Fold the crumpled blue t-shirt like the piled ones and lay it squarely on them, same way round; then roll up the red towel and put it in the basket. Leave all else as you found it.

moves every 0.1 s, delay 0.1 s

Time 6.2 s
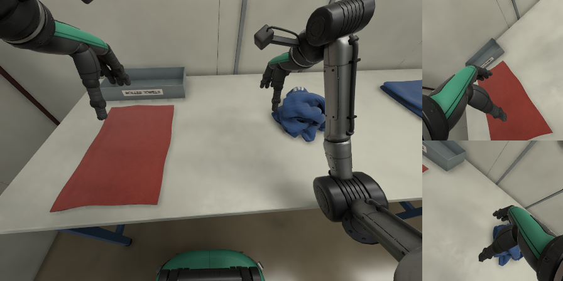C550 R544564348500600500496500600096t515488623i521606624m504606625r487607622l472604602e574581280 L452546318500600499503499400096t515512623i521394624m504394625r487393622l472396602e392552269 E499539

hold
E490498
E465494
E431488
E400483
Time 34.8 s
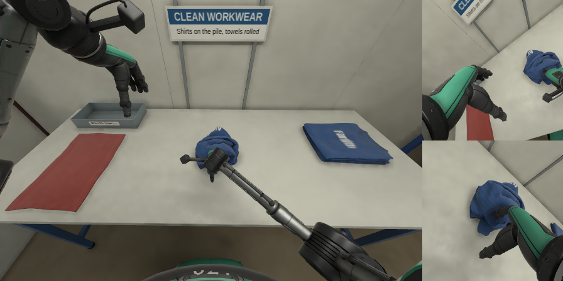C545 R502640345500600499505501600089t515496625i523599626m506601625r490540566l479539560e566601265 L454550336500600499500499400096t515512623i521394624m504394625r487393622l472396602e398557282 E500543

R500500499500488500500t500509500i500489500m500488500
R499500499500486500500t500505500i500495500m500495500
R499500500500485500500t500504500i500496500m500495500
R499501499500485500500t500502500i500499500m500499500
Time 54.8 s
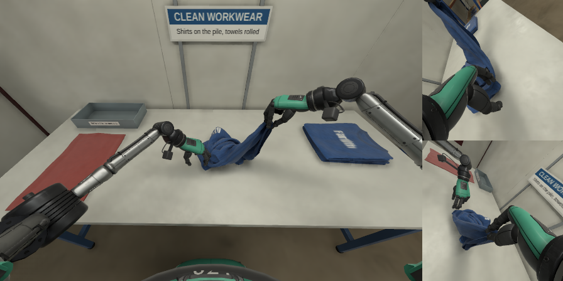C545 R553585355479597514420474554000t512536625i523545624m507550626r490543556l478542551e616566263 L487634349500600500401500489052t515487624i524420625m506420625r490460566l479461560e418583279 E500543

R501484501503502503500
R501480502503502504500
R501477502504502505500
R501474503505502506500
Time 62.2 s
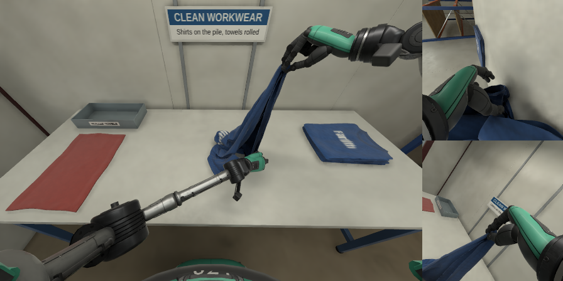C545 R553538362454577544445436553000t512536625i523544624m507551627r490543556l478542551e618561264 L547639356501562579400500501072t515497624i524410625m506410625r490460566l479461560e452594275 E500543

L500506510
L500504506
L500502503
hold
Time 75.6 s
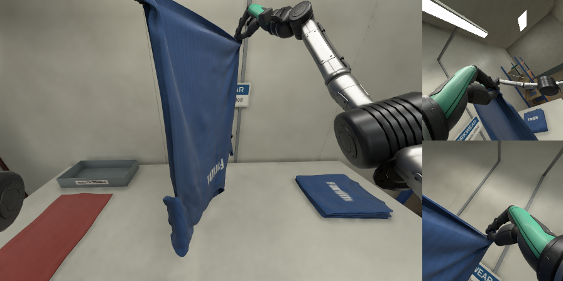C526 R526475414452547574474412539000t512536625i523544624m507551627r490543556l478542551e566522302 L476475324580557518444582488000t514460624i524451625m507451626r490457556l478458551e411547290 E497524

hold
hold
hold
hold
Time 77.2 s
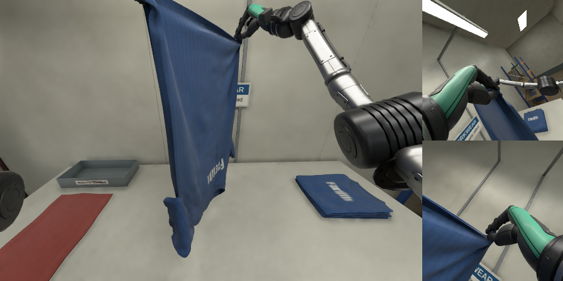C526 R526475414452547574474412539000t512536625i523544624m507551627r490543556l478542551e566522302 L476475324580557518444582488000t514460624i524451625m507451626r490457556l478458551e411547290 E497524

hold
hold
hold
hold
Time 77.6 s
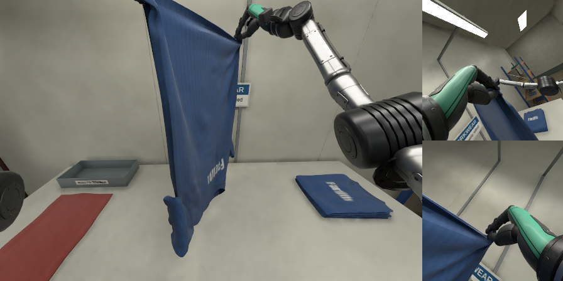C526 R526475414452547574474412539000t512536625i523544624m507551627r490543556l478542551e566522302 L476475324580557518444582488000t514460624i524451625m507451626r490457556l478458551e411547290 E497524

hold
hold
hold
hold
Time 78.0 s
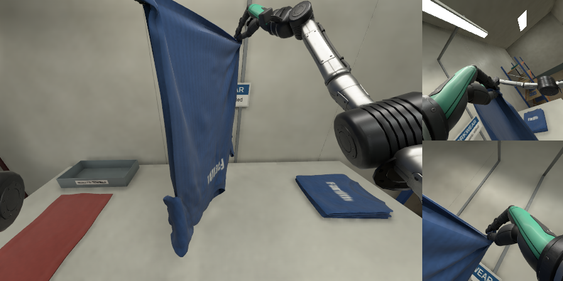C526 R526475414452547574474412539000t512536625i523544624m507551627r490543556l478542551e566522302 L476475324580557518444582488000t514460624i524451625m507451626r490457556l478458551e411547290 E497524

hold
hold
hold
hold
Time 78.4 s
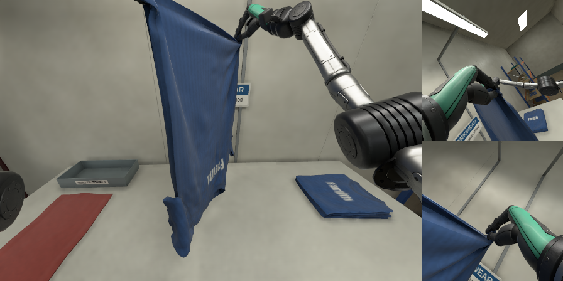C526 R526475414452547574474412539000t512536625i523544624m507551627r490543556l478542551e566522302 L476475324580557518444582488000t514460624i524451625m507451626r490457556l478458551e411547290 E497524

hold
hold
hold
hold
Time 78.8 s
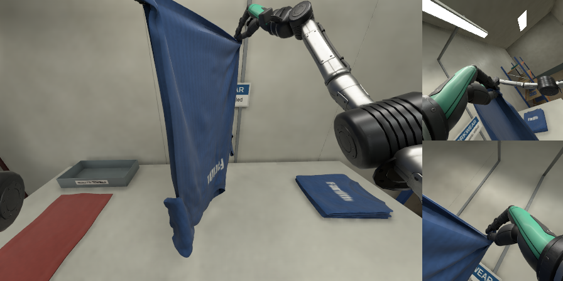C526 R526475414452547574474412539000t512536625i523544624m507551627r490543556l478542551e566522302 L476475324580557518444582488000t514460624i524451625m507451626r490457556l478458551e411547290 E497524

hold
hold
hold
hold
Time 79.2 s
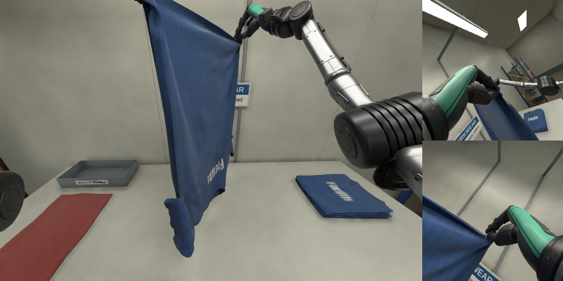C526 R526475414452547574474412539000t512536625i523544624m507551627r490543556l478542551e566522302 L476475324580557518444582488000t514460624i524451625m507451626r490457556l478458551e411547290 E497524

B500500501
B503504508
B508509518
B509510520
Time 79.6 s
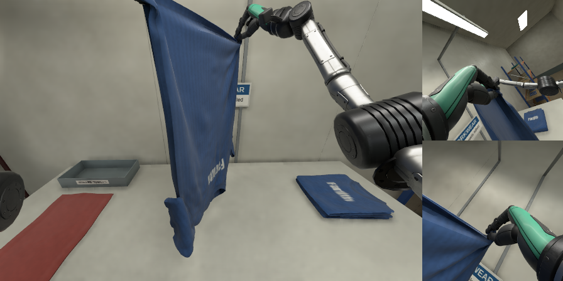C526 R526474414452547574475411539000t512536625i523544624m507551627r490543556l478542551e565522303 L476475324580557518444582488000t514460624i524451625m507451626r490457556l478458551e410547291 E497524

B505506512
R498500501500501500500 B502503505
R507497495 B501501502
B501501503
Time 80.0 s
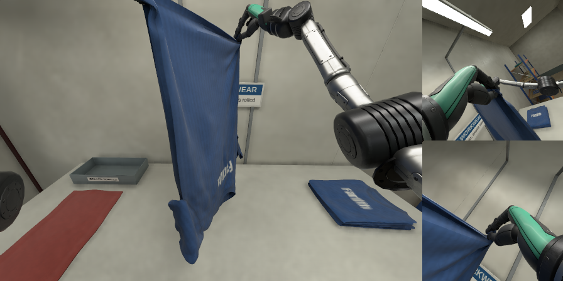C526 R525475414453547574474412540000t512536625i523544624m507551627r490543556l478542551e567522301 L475476324580557518445582487000t514460624i524451625m507451626r490457556l478458551e413546289 E497524

B501502505
B503503506
B504504507
B504505509
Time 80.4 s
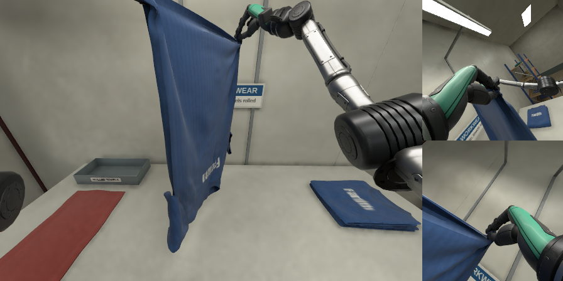C526 R526474414452547575475411539000t512536625i523544624m507551627r490543556l478542551e565523303 L476475324580557518444582488000t514460624i524451625m507451626r490457556l478458551e410547291 E497524

L500499499 B504505510
B504505511
B505506512
B505507513
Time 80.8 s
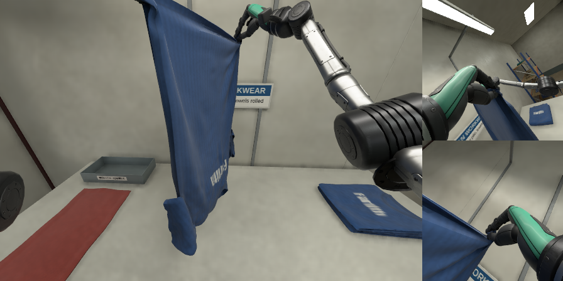C526 R525475414452547575475412539000t512536625i523544624m507551627r490543556l478542551e566523302 L476475324580557518444582488000t514460624i524451625m507451626r490457556l478458551e411546290 E497524

B506507514
B506507515
B507508516
B507508516
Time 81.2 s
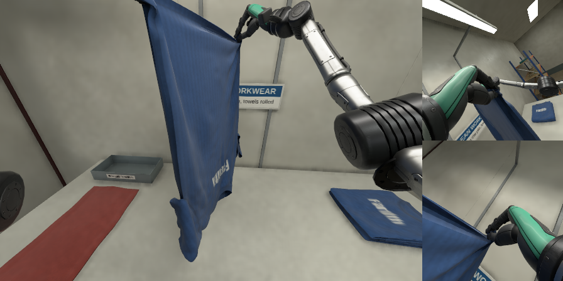C526 R526475414453547575475412539000t512536625i523544624m507551627r490543556l478542551e566523302 L476475324580557518444582488000t514460624i524451625m507451626r490457556l478458551e411546290 E497524

B507508516
B506508516
B507509517
B507509517
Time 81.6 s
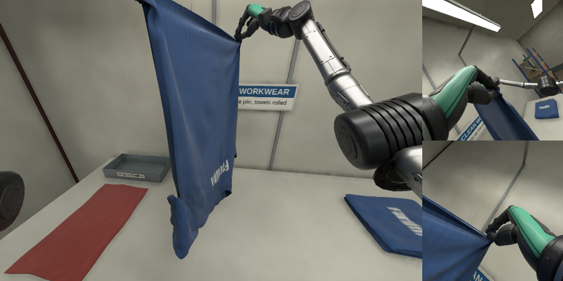C526 R526475414453547575475412539000t512536625i523544624m507551627r490543556l478542551e566523302 L476475324580557518444582488000t514460624i524451625m507451626r490457556l478458551e411546290 E497524

B507508517
B507508516
B507508516
B506508515
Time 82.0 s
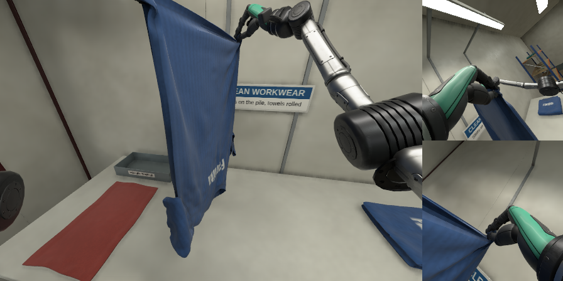C526 R525475414453547575475412539000t512536625i523544624m507551627r490543556l478542551e566523302 L476475324580557518444582488000t514460624i524451625m507451626r490457556l478458551e411546290 E497524

B506507515
B506507514
B505507514
B505507512
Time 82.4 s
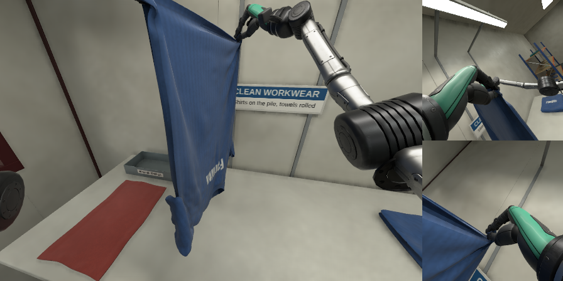C526 R526474414453547575475412539000t512536625i523544624m507551627r490543556l478542551e566523302 L476475324580557518444582488000t514460624i524451625m507451626r490457556l478458551e411546291 E497524

B505506511
B504505510
B504504509
B503503508
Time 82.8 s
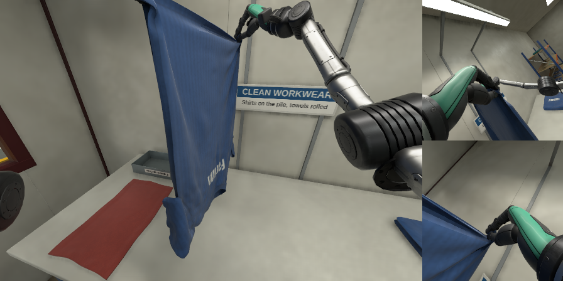C526 R526475414453547575475412539000t512536625i523544624m507551627r490543556l478542551e566523302 L476475324580557518444582488000t514460624i524451625m507451626r490457556l478458551e411546290 E497524

B503503506
B502503505
B501502504
hold
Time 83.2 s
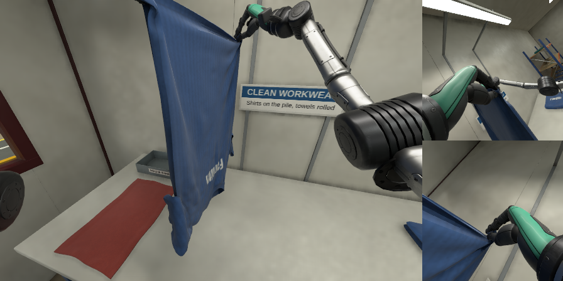C526 R526475414453547575475412539000t512536625i523544624m507551627r490543556l478542551e566523302 L476475324580557518444582488000t514460624i524451625m507451626r490457556l478458551e411546290 E497524

hold
hold
hold
hold
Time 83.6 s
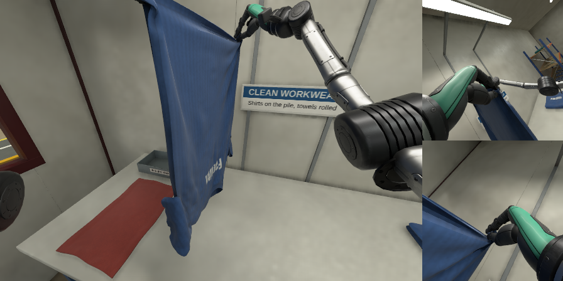C526 R526474414453547575475412539000t512536625i523544624m507551627r490543556l478542551e566523302 L476475324580557518444582488000t514460624i524451625m507451626r490457556l478458551e411546291 E497524

hold
hold
hold
hold
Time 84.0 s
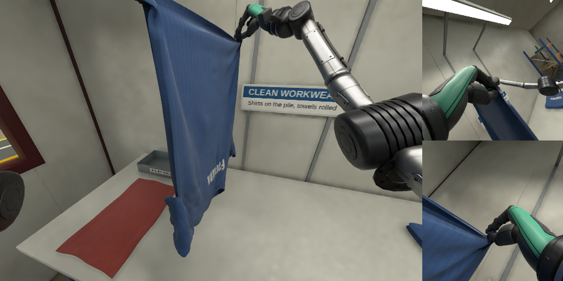C526 R526475414453547575475412539000t512536625i523544624m507551627r490543556l478542551e566523302 L476475324580557518444582488000t514460624i524451625m507451626r490457556l478458551e411546290 E497524

hold
hold
hold
hold
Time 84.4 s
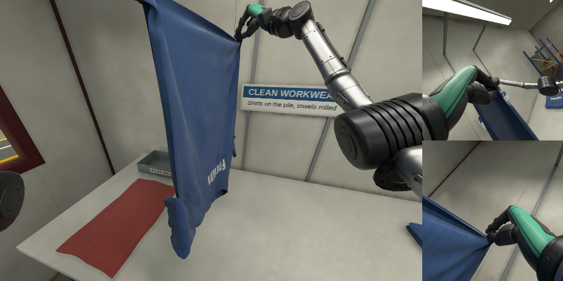C526 R526475414453547575475412539000t512536625i523544624m507551627r490543556l478542551e566523302 L476475324580557518444582488000t514460624i524451625m507451626r490457556l478458551e411546290 E497524

hold
hold
hold
hold
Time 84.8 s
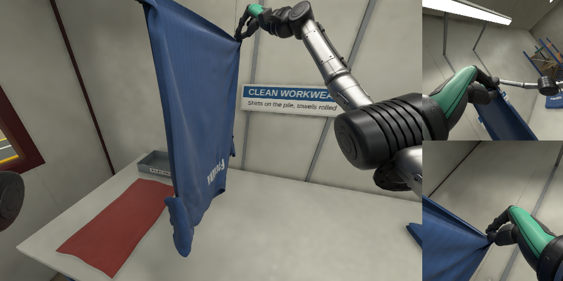C526 R526475414453547575475412539000t512536625i523544624m507551627r490543556l478542551e566523302 L476475324580557518444582488000t514460624i524451625m507451626r490457556l478458551e411546290 E497524

hold
hold
hold
hold
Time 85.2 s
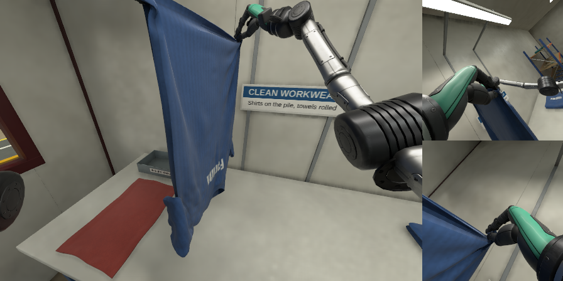C526 R526475414453547575475412539000t512536625i523544624m507551627r490543556l478542551e566523302 L476475324580557518444582488000t514460624i524451625m507451626r490457556l478458551e411546290 E497524

hold
hold
hold
hold
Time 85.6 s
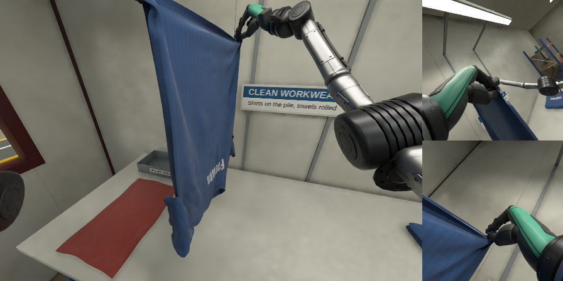C526 R526475414453547575475412539000t512536625i523544624m507551627r490543556l478542551e566523302 L476475324580557518444582488000t514460624i524451625m507451626r490457556l478458551e411546290 E497524

hold
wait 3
E495504
E478517
E455533
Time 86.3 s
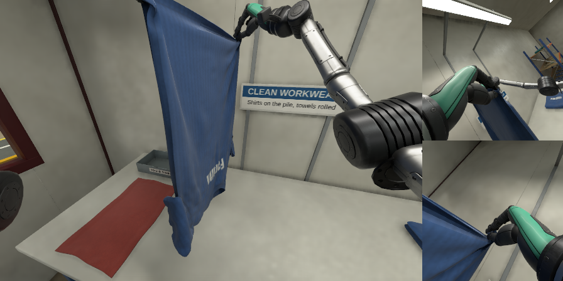C526 R524474414452547574474412539000t512536625i523544624m507551627r490543556l478542551e565522303 L475475324580557519445582487000t514460624i524451625m507451626r490457556l478458551e410546289 E496524

E442542
E450536
hold
hold
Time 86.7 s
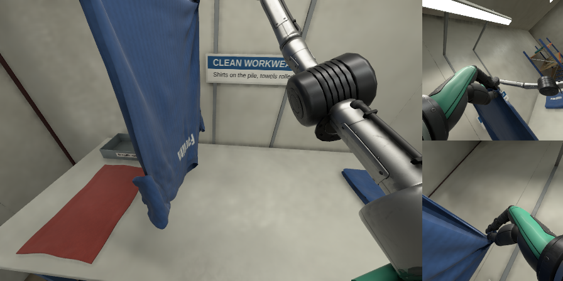C535 R484471415437547562467412533000t512536625i523544624m507551627r490543556l478542551e548519316 L455472317574557535449582475000t514460624i524451625m507451626r490457556l478458551e399543270 E484533

hold
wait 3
L500500499
R496501498 L499501498
R492503496500499500500 L497503495
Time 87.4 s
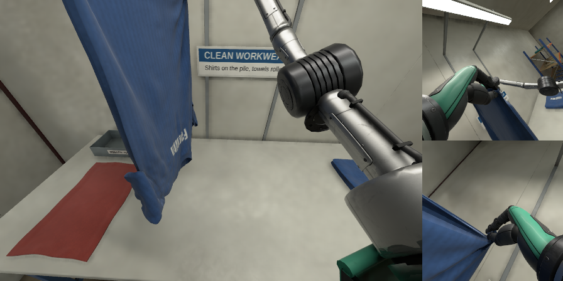C536 R479471415435547560466412532000t512536625i523544624m507551627r490543556l478542551e545519317 L453472315573557537449582474000t514460624i524451625m507451626r490457556l478458551e398543267 E483534

R487505494500498500500 L495505492499500501500
R483506492501497500500 L494506491
R480508491501496500500 L493506489500500501500
R479510491500496500500 L493508488500500502500
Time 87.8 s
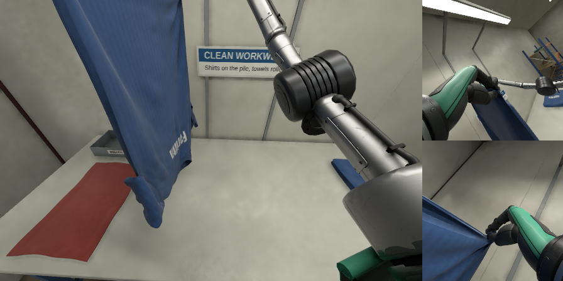C536 R473473412434547559465412531000t512536625i523544624m507551627r490543556l478542551e544522317 L451474313573558537449581473000t514460624i524451625m507451626r490457556l478458551e397545265 E483534

R479510490500496500500 L493509488499500502500
R479510490500496500500 L494509488
R481510491500496500500 L496509489499500501500
R485512492500497500500 L498510490499500502500
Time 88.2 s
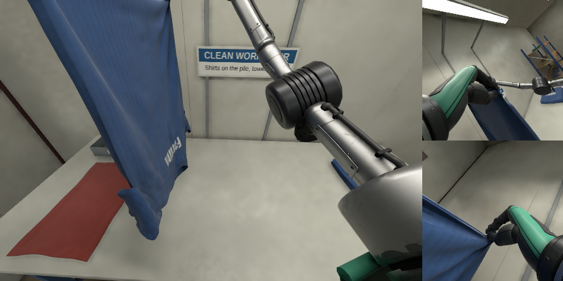C536 R464477408431547555463412529000t512536625i523544624m507551627r490543556l478542551e542526318 L448478308571560537447580473000t514460624i524451625m507451626r490457556l478458551e394548262 E483534

R491512493500498500500 L501512491
R496514494500498499500 L505513492
R501515495 L508515494499500501500
R505517496499499499500 L511516495
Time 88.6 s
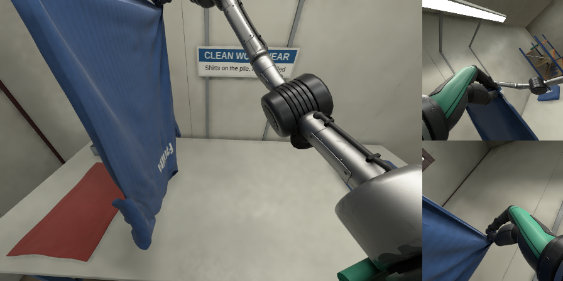C536 R459483405429547552462412528000t512536625i523544623m507551627r490543556l478542551e542531319 L448483304570561536446579472000t514460624i524451625m507451626r490457556l478458551e393552259 E483534

R510518496499500499500 L515518495
R513519497499501499500 L517519496500500501500
R515519497499501499500 L518519497
R516519498499501499500 L518519497499500501500
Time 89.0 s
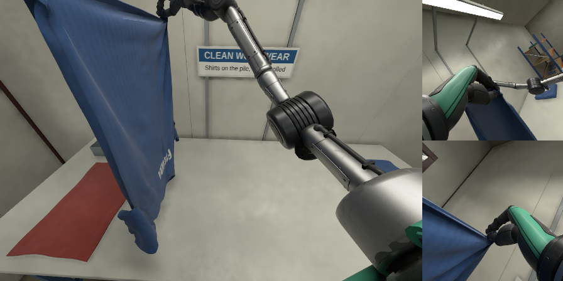C536 R463491403430549552461413529000t512536625i523544623m507551627r490543556l478542551e547539320 L454491302570562536445578471000t514460624i524451625m507451626r490457556l478458551e393559257 E483534

R516519498499501498500e520514500 L518519497
R515519498 L518519497500500501500
R516519498499501499500 L518519497500501501500
R516519498499501499500 L518519497
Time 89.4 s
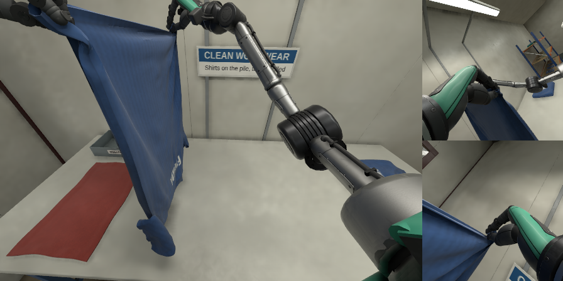C536 R469499402432551552459414531000t512536625i523544623m507551627r490543556l478542551e555547320 L462499301569563535444577471000t514460624i524451625m507451626r490457556l478458551e394565255 E483534

R517519498499501499500 L518519497499500501500
R517519498499501499500 L519519498
R518519499499501499500 L519518498500500501500
R518519499500501499500 L519518498500501501500
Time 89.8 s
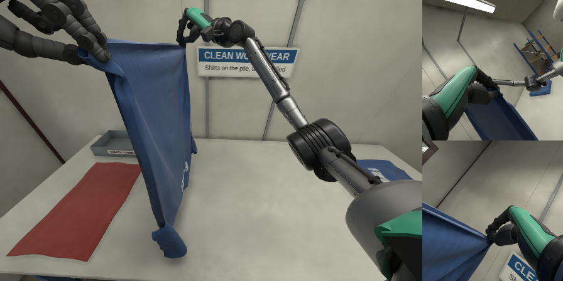C536 R476508402433552553459415533000t512536625i523544624m507551627r490543556l478542551e562554318 L470508301568565535443576471000t514460624i524451625m507451626r490457556l478458551e396571253 E483534

R519519499500501499500 L519519498499501501500
R519519499499501499500 L519519498499500501500
R519518499499501499500 L519518498500500502500
R519518498500501499500 L519518499
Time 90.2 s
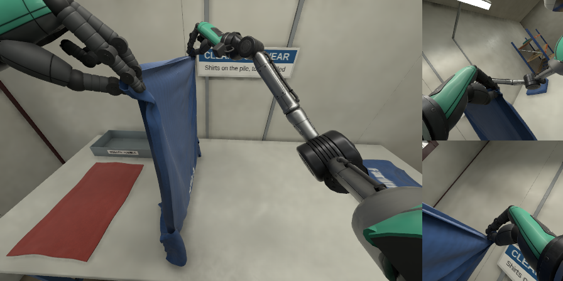C536 R484516401435554554459416534000t512536625i523544624m507551627r490543556l478542551e570560315 L478516300567566533441575470000t514460624i524451625m507451626r490457556l478458551e398575252 E483534

R519518499500501499500 L518518499499501501500
R519519499499501499500 L519518499499501501500
R519519499499502499500 L519519499
R519519499 L519519498499500501500
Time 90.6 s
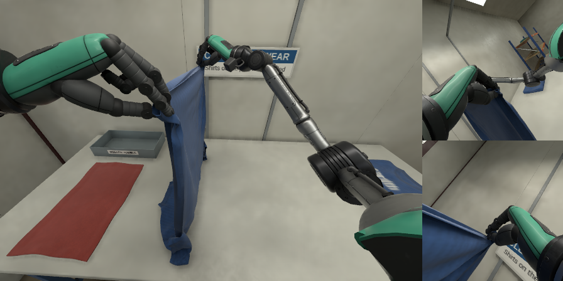C536 R492524401436555554458416535000t512536625i523544624m507551627r490543556l478542551e577564312 L486524300566567532439574471000t514460624i524451625m507451626r490457556l478458551e400579251 E483534

R518518499500501499500 L519518498499500502500
R519518499499501499500 L519518498
R519518498499501499500 L519518499500501501500
R518519499 L518518499
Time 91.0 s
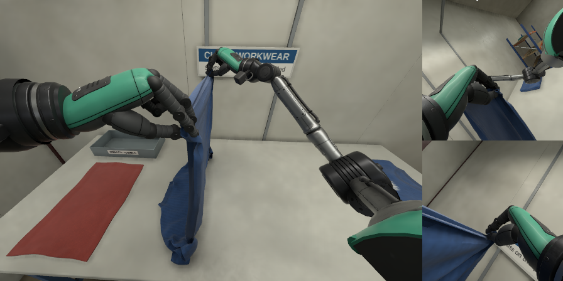C536 R501533400438556555458417537000t512536625i523544624m507551627r490543556l478542551e584568307 L494533299565569531438572470000t514460624i524451625m507451626r490457556l478458551e402582250 E483534

R516516499500501500500 L517517499499500501500
R514514499499501500500 L515515498499500502500
R511511499 L511510498
R507507500500501500500 L507507499
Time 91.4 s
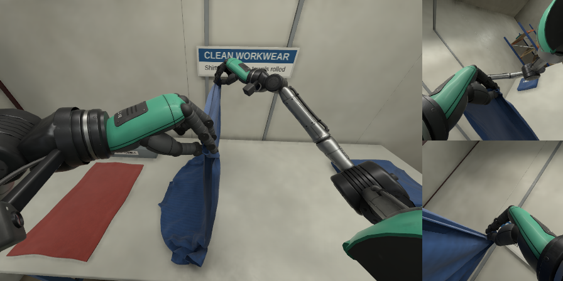C536 R508540400440557556458418538000t512536625i523544624m507551627r490543556l478542551e589571303 L502540299564570530436571470000t514460624i524451625m507451626r490457556l478458551e405585250 E483534

R503504500
R501500500500500499500 L501501500
hold
hold
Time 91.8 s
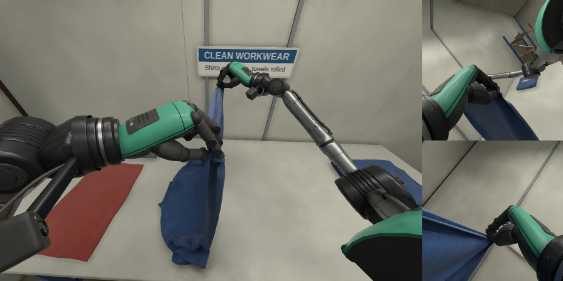C536 R510542400440557556458418539000t512536625i523544624m507551627r490543556l478542551e590572301 L504542299564571530436571470000t514460624i524451625m507451626r490457556l478458551e406585250 E483534

hold
hold
hold
hold
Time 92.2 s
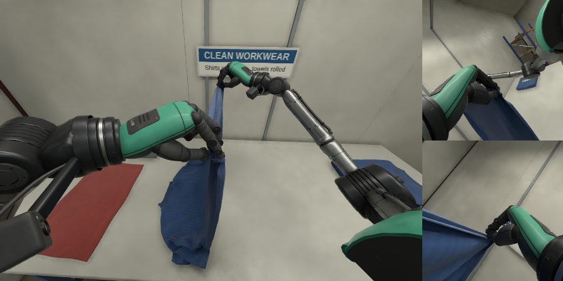C536 R510542400440557556458418539000t512536625i523544624m507551627r490543556l478542551e590571301 L504542299564571530436571470000t514460624i524451625m507451626r490457556l478458551e406585250 E483534

E510505
E533516
E557528
E568534
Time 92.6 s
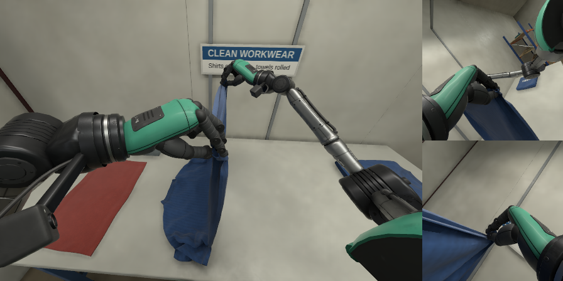C537 R517542400443557558460418541000t512536625i523544624m507551627r490543556l478542551e593571298 L507542299565571527435571473000t514460624i524451625m507451626r490457556l478458551e407585254 E485536

E556528
hold
hold
hold
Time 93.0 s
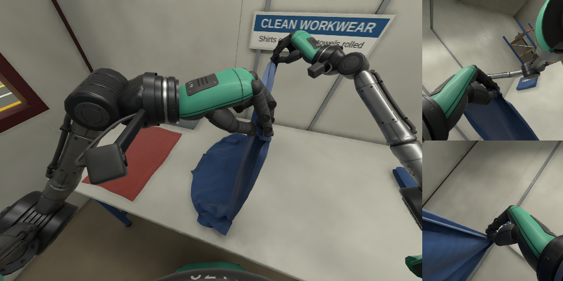C544 R558539392458557571471418549000t512536625i523544624m507551627r490543556l478542551e607569275 L523539297570571511430571489000t514460624i524451625m507451626r490457556l478458551e415583277 E499543

hold
hold
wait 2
B499498500
B497493500
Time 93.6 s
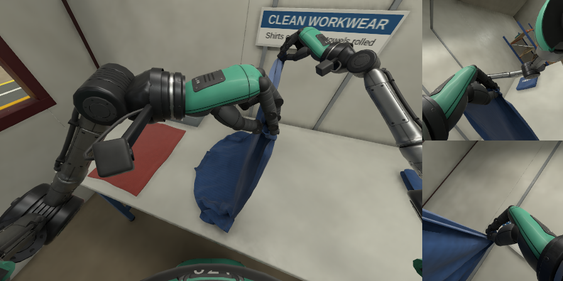C545 R560539391460557571471418550000t512536625i523544624m507551627r490543556l478542551e608568273 L524539296570571510430571490000t514460624i524451625m507451626r490457556l478458551e416582279 E500543

R501500499 B494485500
B491478500
B489471500
B487466500
